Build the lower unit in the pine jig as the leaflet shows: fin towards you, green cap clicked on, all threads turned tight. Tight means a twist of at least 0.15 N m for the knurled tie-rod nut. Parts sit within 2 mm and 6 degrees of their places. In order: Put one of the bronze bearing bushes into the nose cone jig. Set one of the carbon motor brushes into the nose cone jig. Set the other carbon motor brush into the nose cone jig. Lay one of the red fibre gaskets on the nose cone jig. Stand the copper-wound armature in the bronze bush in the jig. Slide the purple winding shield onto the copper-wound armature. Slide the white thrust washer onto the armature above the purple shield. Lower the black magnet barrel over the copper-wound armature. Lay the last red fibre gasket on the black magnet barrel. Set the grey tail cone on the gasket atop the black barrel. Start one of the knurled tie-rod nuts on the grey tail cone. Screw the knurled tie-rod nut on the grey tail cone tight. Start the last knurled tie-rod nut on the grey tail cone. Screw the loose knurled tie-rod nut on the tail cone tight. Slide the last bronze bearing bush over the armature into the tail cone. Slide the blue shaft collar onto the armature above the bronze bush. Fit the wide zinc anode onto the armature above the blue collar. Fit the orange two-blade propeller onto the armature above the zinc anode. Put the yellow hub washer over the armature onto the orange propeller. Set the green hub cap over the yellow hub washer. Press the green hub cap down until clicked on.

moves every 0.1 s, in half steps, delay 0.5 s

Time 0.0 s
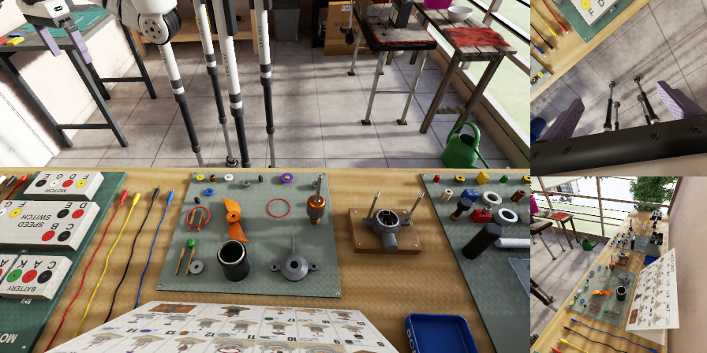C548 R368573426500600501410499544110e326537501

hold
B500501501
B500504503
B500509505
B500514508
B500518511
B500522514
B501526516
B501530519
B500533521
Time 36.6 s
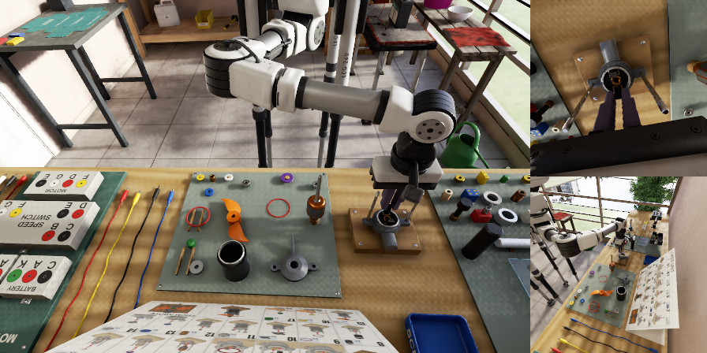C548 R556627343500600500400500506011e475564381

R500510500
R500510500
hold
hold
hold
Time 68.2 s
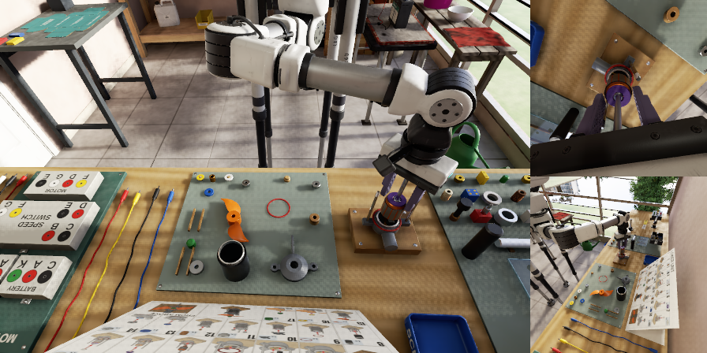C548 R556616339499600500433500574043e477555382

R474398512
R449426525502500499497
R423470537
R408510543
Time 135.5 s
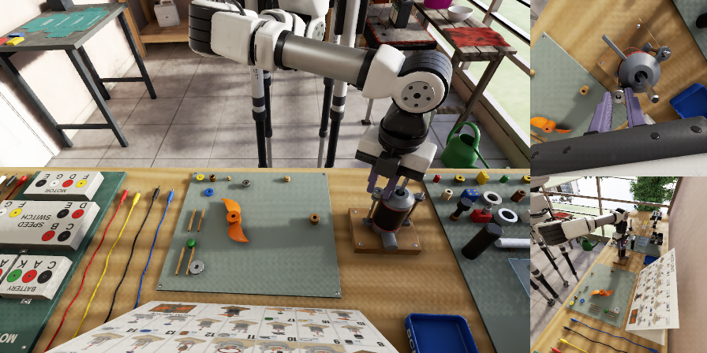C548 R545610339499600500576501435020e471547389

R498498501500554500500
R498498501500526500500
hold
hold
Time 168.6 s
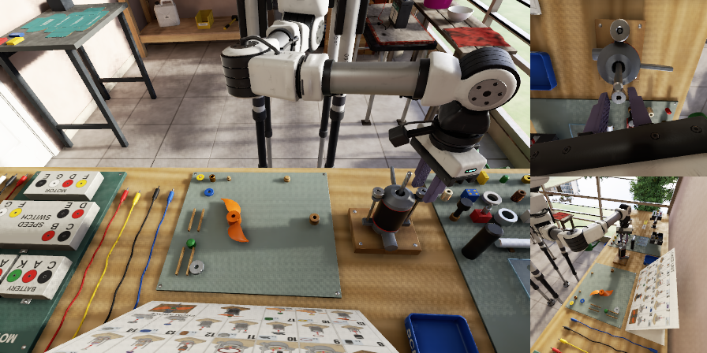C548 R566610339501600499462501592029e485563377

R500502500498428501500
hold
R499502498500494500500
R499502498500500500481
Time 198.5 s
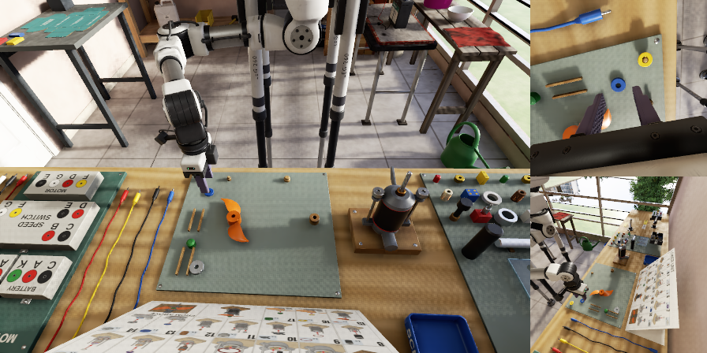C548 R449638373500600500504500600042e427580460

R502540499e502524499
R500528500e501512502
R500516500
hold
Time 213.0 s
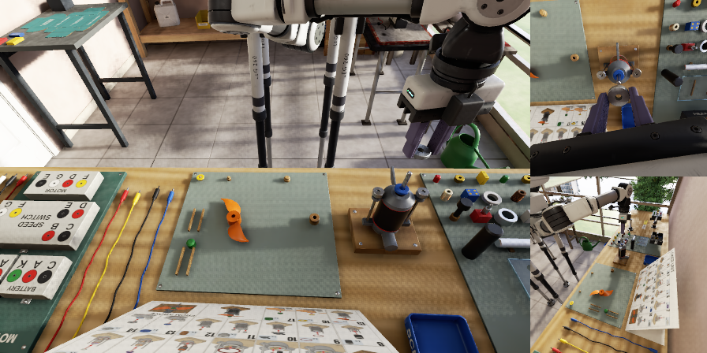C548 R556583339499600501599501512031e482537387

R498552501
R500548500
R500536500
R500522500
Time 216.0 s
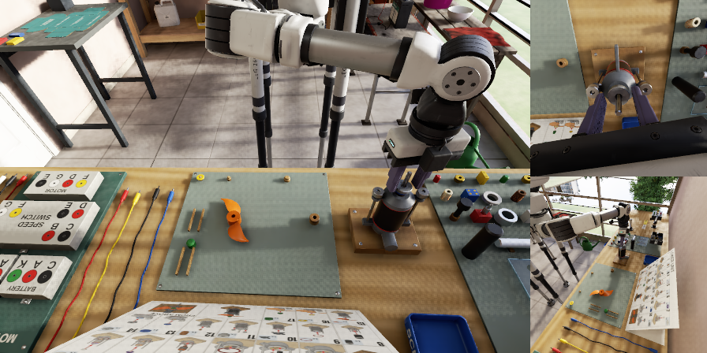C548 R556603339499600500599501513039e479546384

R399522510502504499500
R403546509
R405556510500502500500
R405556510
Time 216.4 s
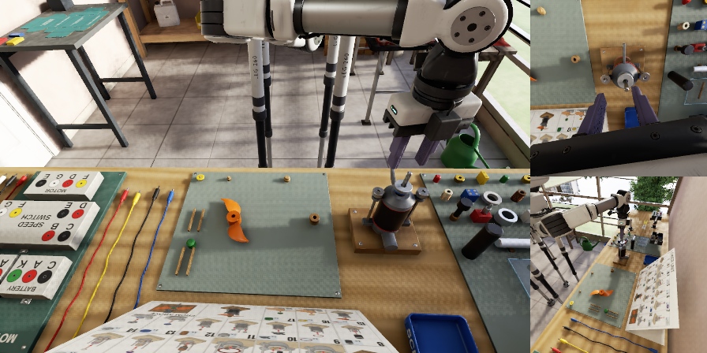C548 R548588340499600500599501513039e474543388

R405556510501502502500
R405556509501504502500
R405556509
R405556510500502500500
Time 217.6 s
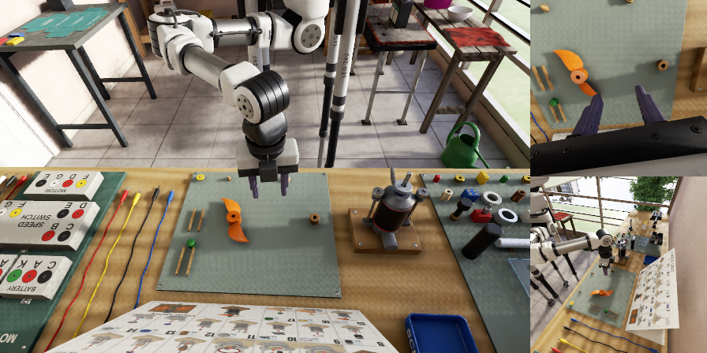C548 R487620347500600501600500508049e437562421

R488516501
R496504501
hold
hold
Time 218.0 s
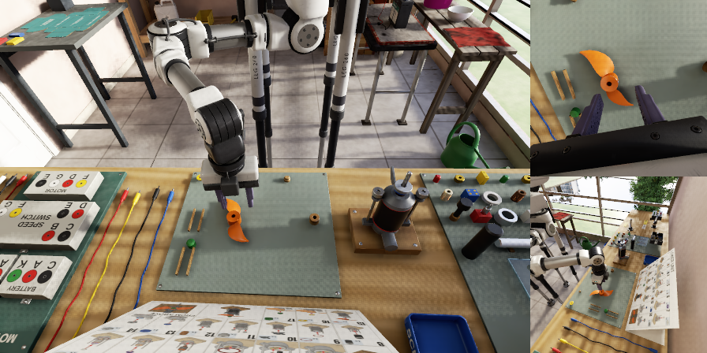C548 R470631349500600500600500506049e432569430

R500522500
R500544500
R500546500
R500532500
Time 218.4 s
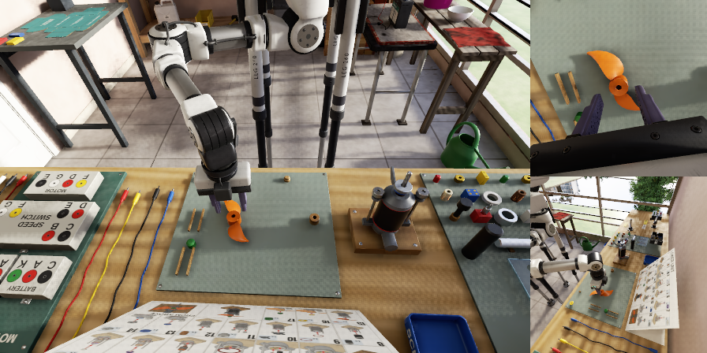C548 R468634349500600500600500506049e432570431

R501516502
hold
R500500500
R500500500500500500479
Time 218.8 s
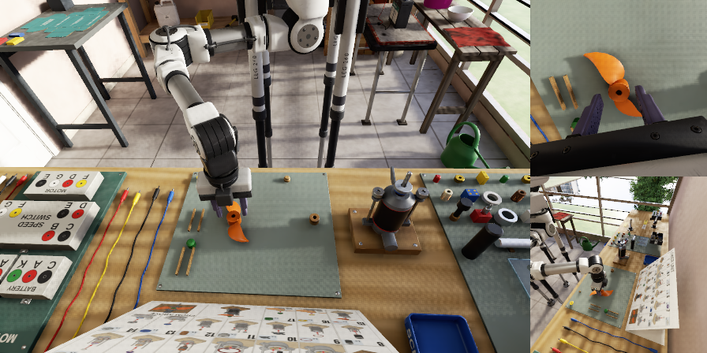C548 R468640349500600500600500506049e432574431

hold
hold
hold
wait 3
R500500500500500500492
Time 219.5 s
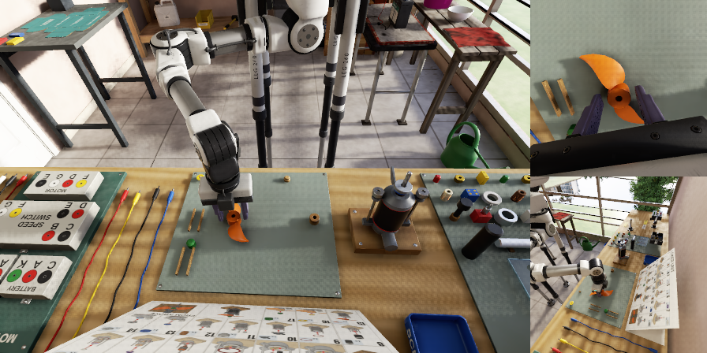C548 R468643349500600500600500506049e432575431

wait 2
R502476499
R506448498500500500504
R518422497
R532410497
R543418496502486501500
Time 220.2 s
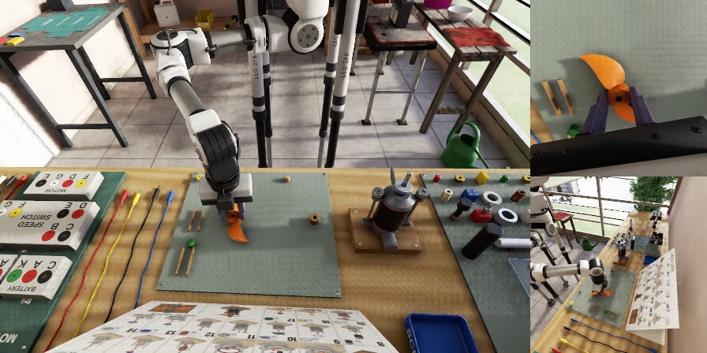C548 R468643349500600500600500506033e432575431

R548432494502472499500
R554444493500464500500
R560448493500462500500
R569452493500462500500
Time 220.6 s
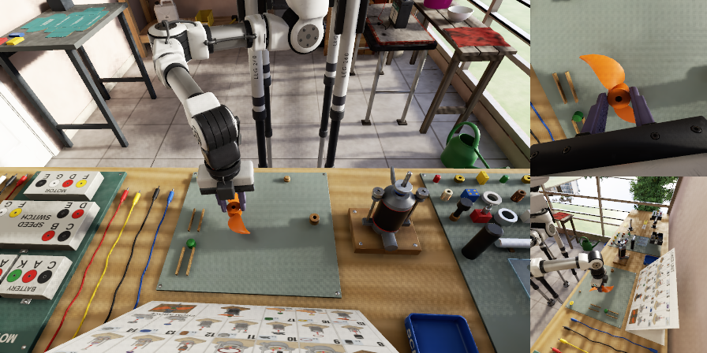C548 R472628349500600500600500506033e432567429

R574456491500462500500
R578456490500462500500
R577456493500462500500
R577454493499462498500e534488453
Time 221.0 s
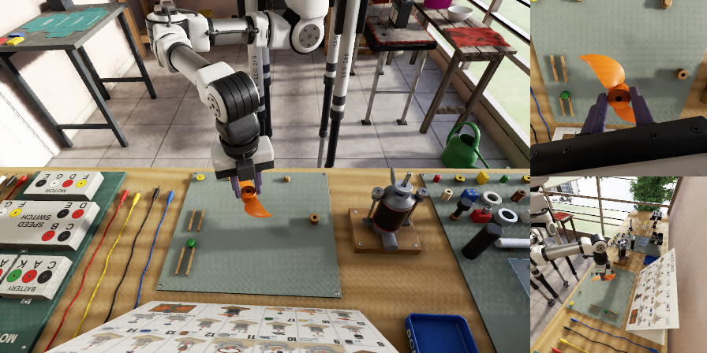C548 R483615347499600500595501530033e436560423

R577456493501464498500
R578456490502464499500
R578456490500462500500
R579456492500462500500
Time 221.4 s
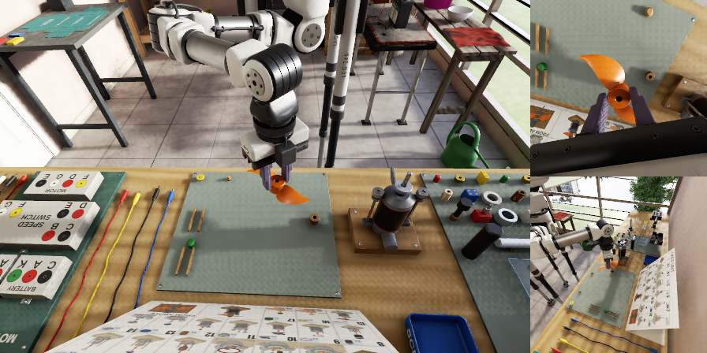C548 R500605346499600500583501555033e442556413

R577456493500464500500
R578454490500464500500
R578456490499462498500
R575460493499462498500
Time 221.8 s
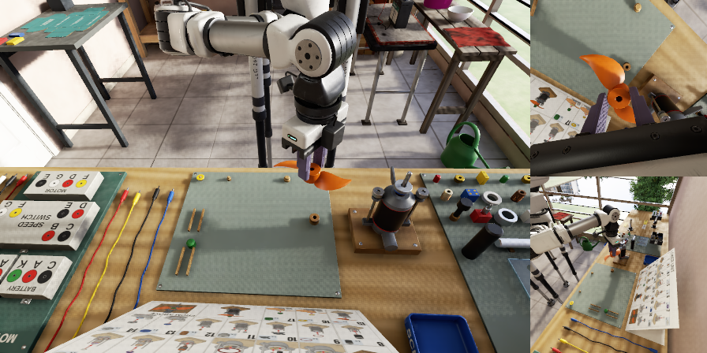C548 R516595343499600501565500576033e452552403

R571464494500462500500
R565472494500462500500
R559484494500464500500
R556504492500472500500
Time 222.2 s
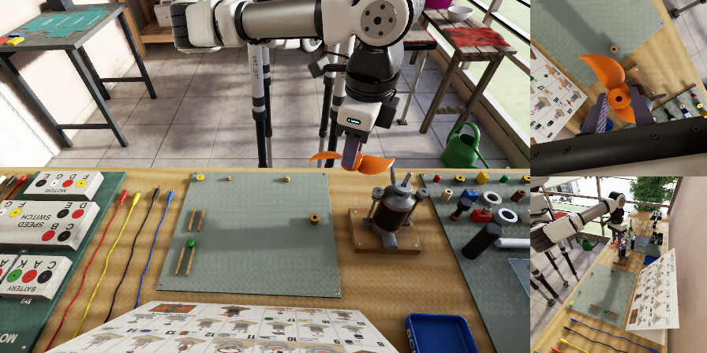C548 R533586341499600501541499591033e463548393

R554524493498480501500
R538538495
R516542499499496498500
R504528501
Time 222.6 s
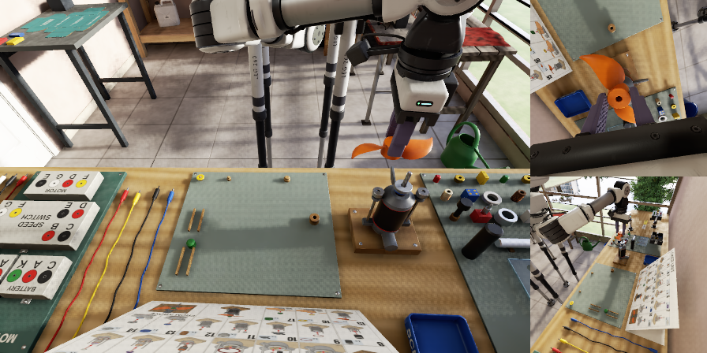C548 R547580340499600501514499599033e475546386

R500510500
hold
hold
R500512500
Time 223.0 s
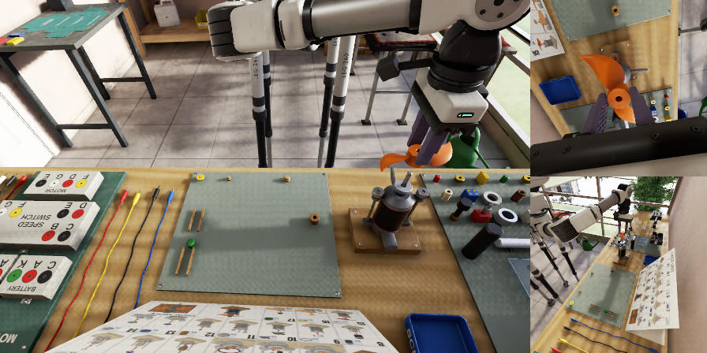C548 R555586339499600501505500600033e480549382

R500526500
R500526500
R498520501
R498530501
R500542500
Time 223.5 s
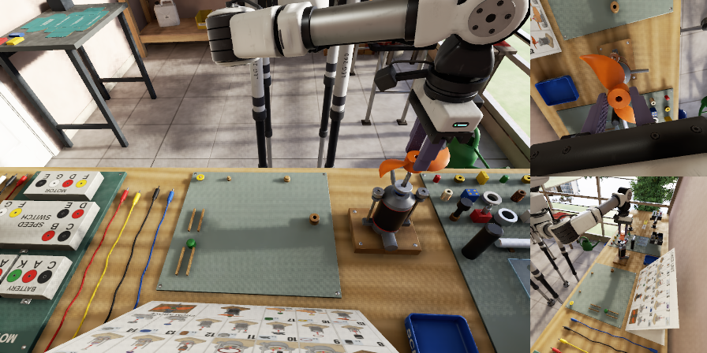C548 R555588339500600501504499600033e480550382

R500538500
R500526500
R500514500
hold
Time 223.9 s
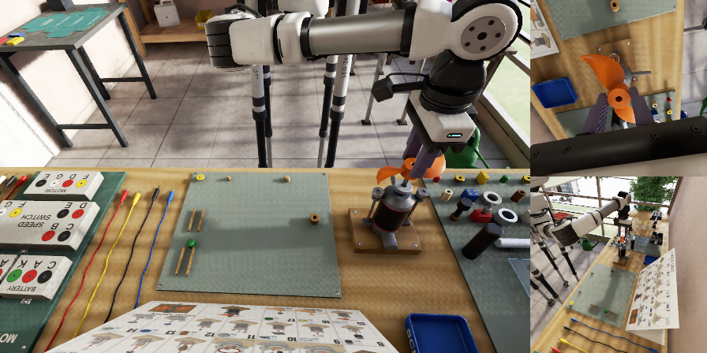C548 R555593339500600500504500600033e479553382

hold
R500500500
hold
hold
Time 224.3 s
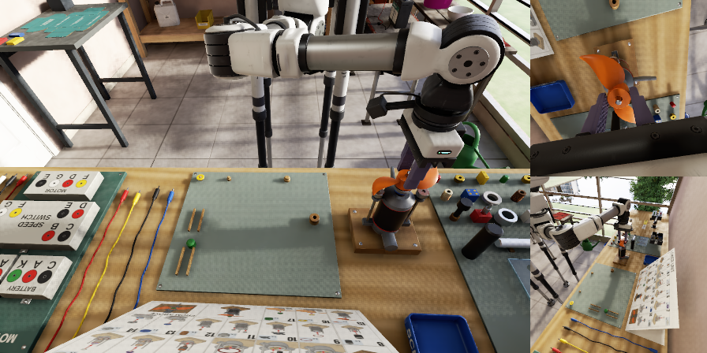C548 R555600339500600501505499600033e478556382

hold
R500500500500500500510
R500500500500500500507
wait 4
R500492500
R498470501
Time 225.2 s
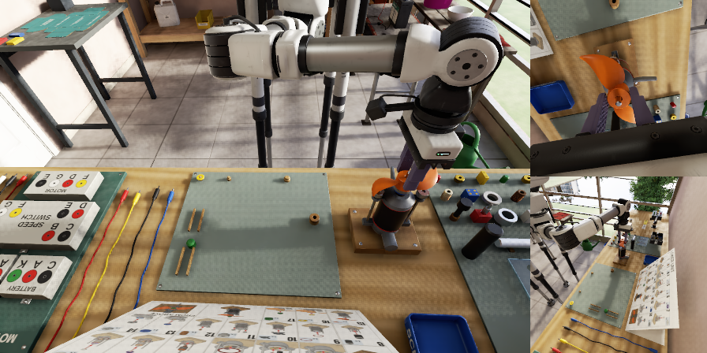C548 R555600339500600501505499600040e478556382

R485450506
R457440518
R429452529501498502493
R410488536501496502500
R403520538500494500500e413508560
R403536538e414500570
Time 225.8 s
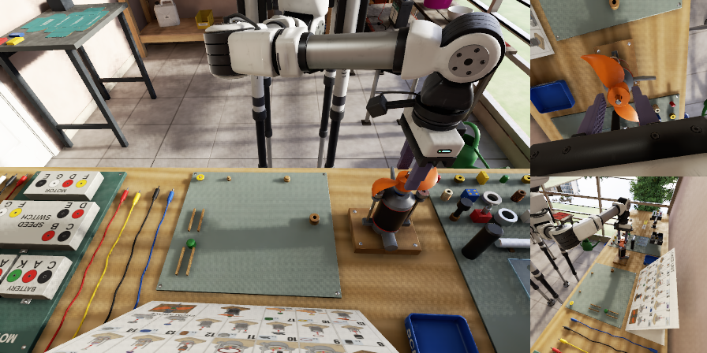C548 R555596339500600500504500600040e477553383

R403542538502496499500e421506573
R405544538502496499500
R404544536500496500500
R403542538501496502500
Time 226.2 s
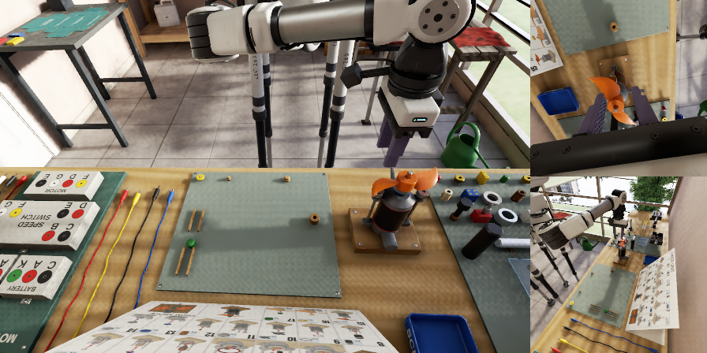C548 R539590346499600500503500600033e462551393

R403542538501496502500
R405544538501496502500
R405544538500496500500
R405542538500496500500
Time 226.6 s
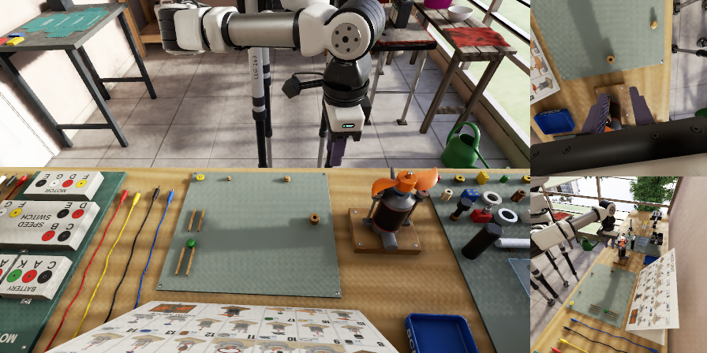C548 R519599354500600500499500600033e446555409

R405542538501496502500
R405544538501496502500
R404542536502496499500
R405542538502496499500
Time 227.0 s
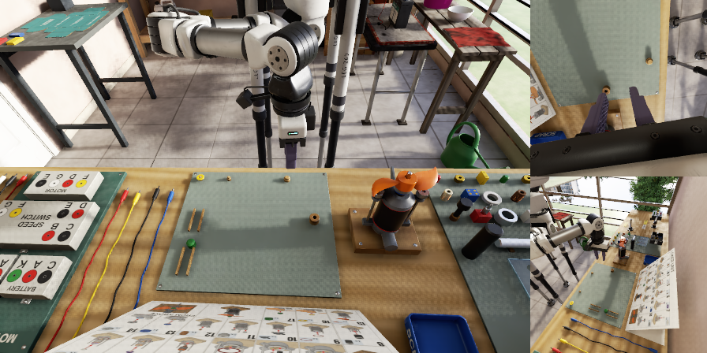C548 R498608362500600500496500600033e434563427

R405542538501496502500
R403544538501496502500
R405544538500496500500
R407546537500494500500
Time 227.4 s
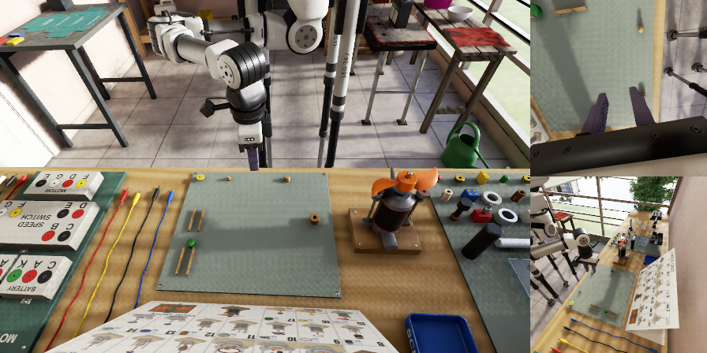C548 R478617371500600500493500600033e428570447

R418544532e505528555
R440540523
R466532514
R485514506
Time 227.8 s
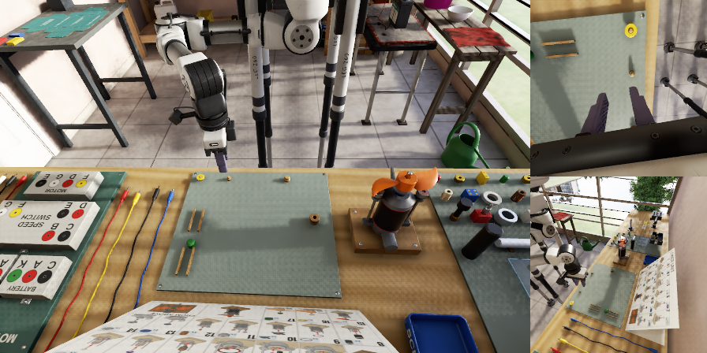C548 R457627379500600501490499599033e427576465

hold
hold
hold
hold
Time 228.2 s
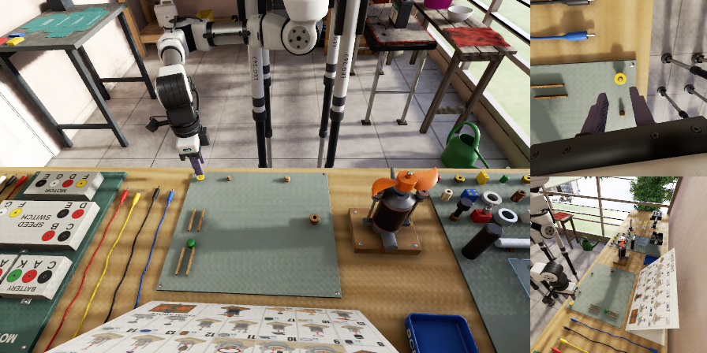C548 R442636385500600501488499599033e428581474

R501520498
R501540498
R501540498
R500528500
R500514500
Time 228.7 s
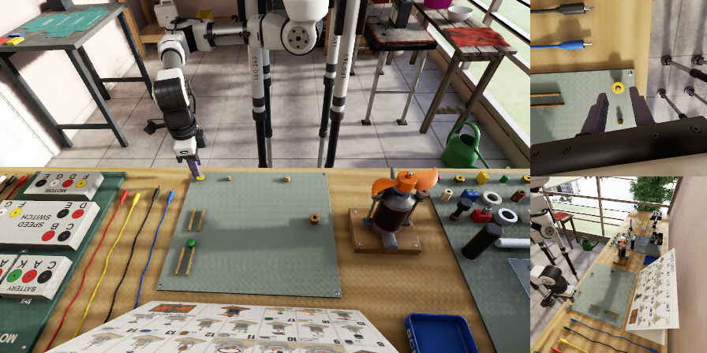C548 R441637386500600501488499599033e428581474

hold
hold
R500500500500500500497
hold
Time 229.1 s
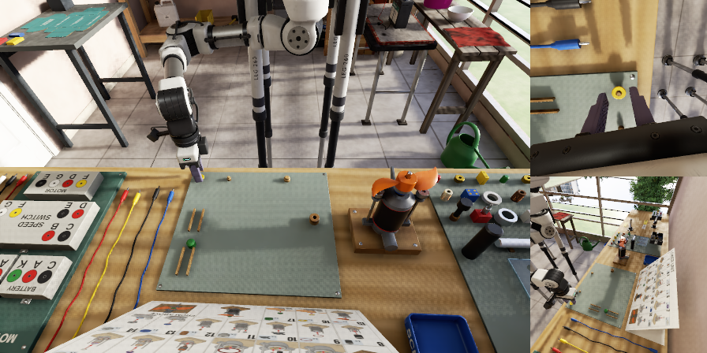C548 R441644385500600501488499599033e428585474

R500500500500500500496
R500500500500500500497
hold
R500500500500500500497
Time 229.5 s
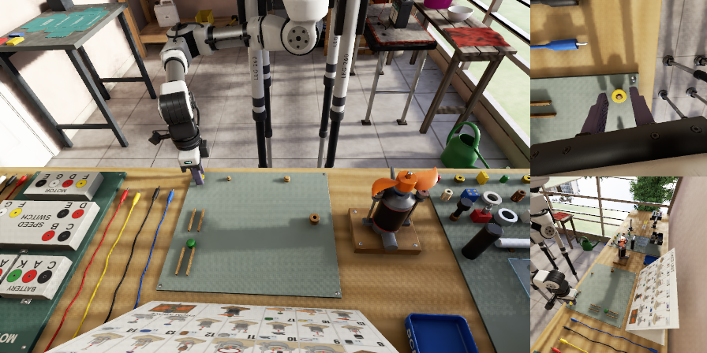C548 R441645385500600501488499599033e428585474

hold
R500500500500500500497
hold
R500500500500500500497
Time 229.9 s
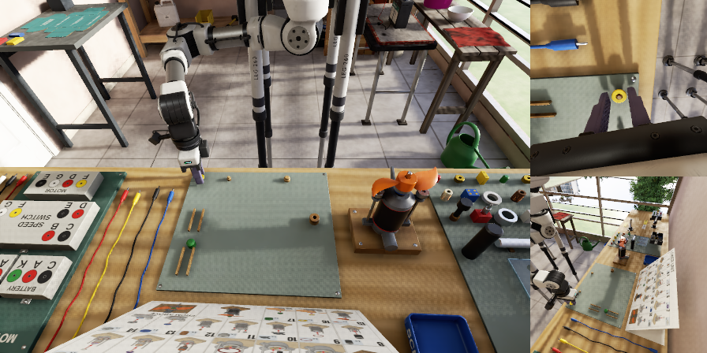C548 R441645385500600501488499599027e428585474

hold
hold
hold
hold
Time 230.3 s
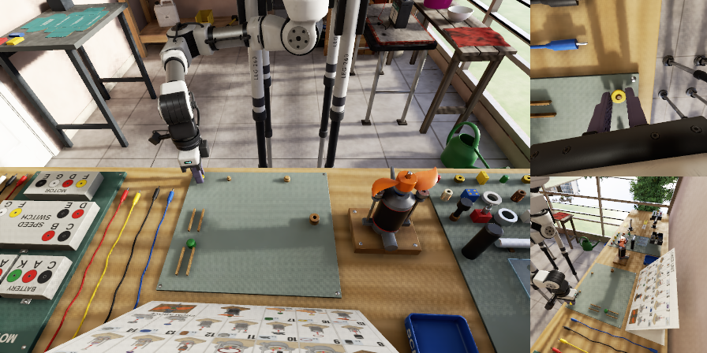C548 R441645385500600501488499599021e428585474

R502476499
R507448496500498500500
R528426488500496500500
R549416482500492500500e495464468
R569422474500482500500
R582436468500474500500
R593450463500472500500
R597458460500474500500
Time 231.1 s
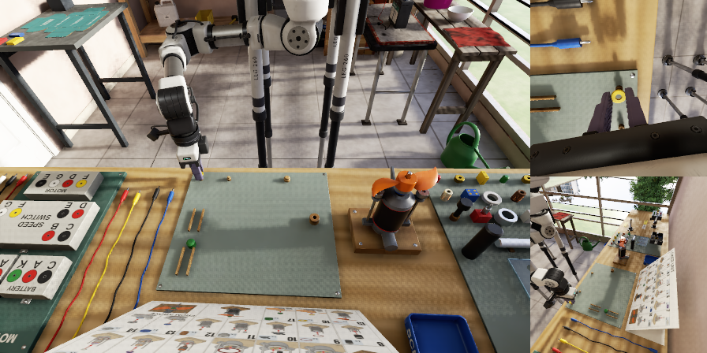C548 R442638385500600501487499599021e427580472

R599462461500474500500
R597462462499474498500
R597462462501474498500
R599462461502474499500
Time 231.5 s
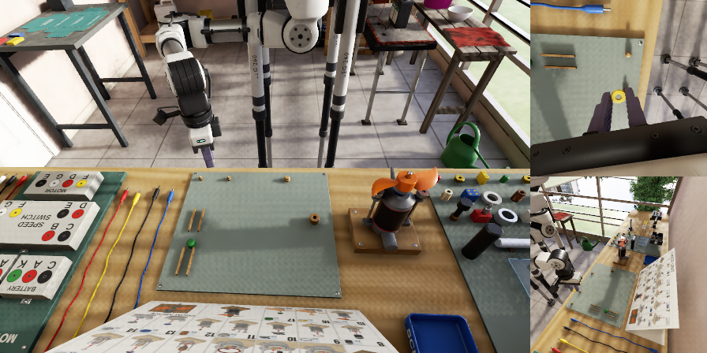C548 R458622379499600500473499596021e427573460

R599462461500474500500
R599462461499474498500
R597462462499476498500
R597464462500476500500e553458416
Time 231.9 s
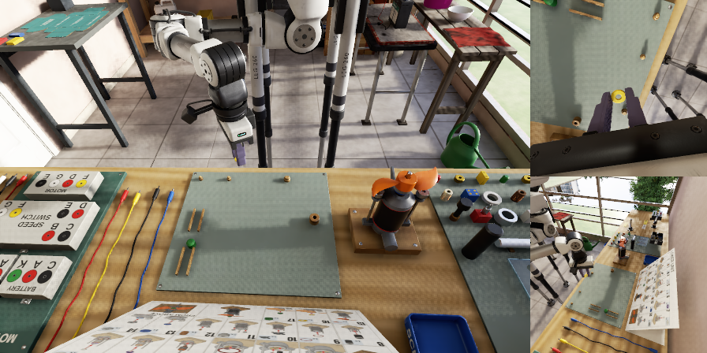C548 R479613370499600500455499589021e429567440

R597462462500474500500e560444425
R597462462498474499500e565452427
R597462462498474499500
R597462462500474500500
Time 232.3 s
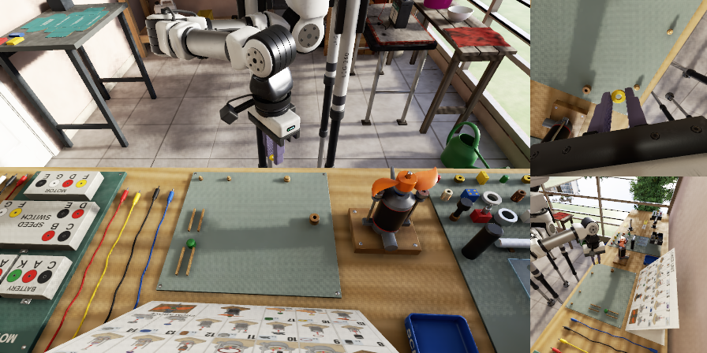C548 R500605361500600501438499579021e438561420

R599462459500474500500
R599464461499474498500
R595468462499470498500
R588472465500470500500
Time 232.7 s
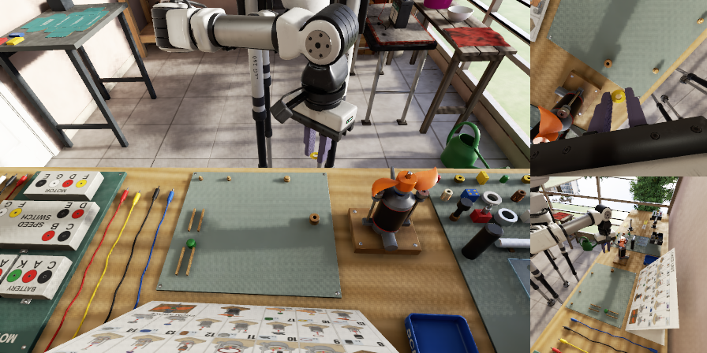C548 R521597353499600500425499566021e451551403

R569484472498480501500
R549496482
R524502491
hold
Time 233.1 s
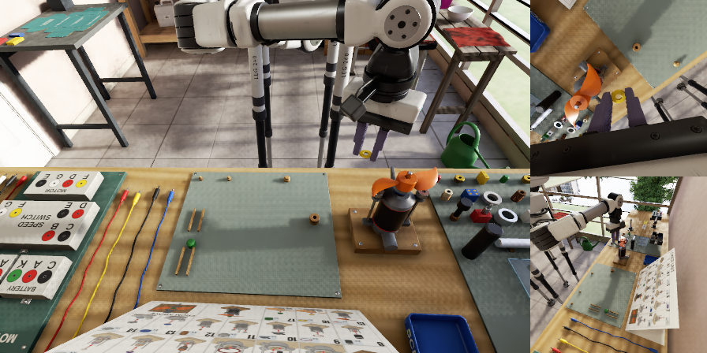C548 R542589345500600501413499549021e470547389

hold
hold
R499522498
R501542498
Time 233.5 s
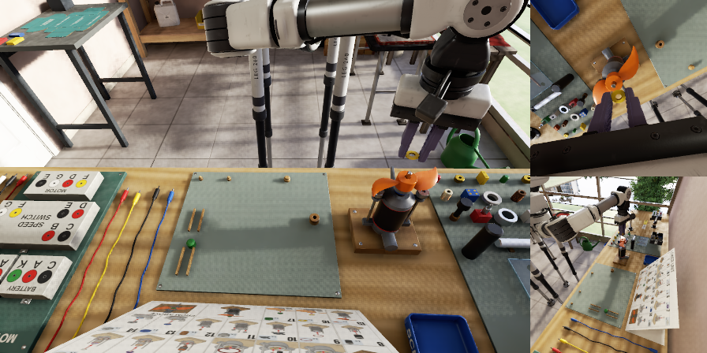C548 R555586339499600501408499538021e480546383

R501544498
R500536500
R498526501
R500516500
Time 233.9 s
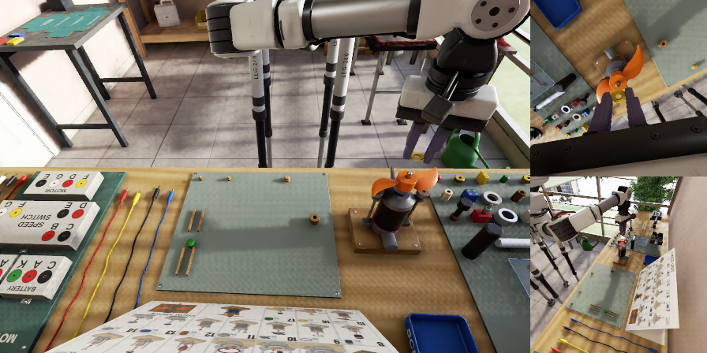C548 R556587339499600500408499539021e480547383

R500514500
R500516500
R500510500
R500504500
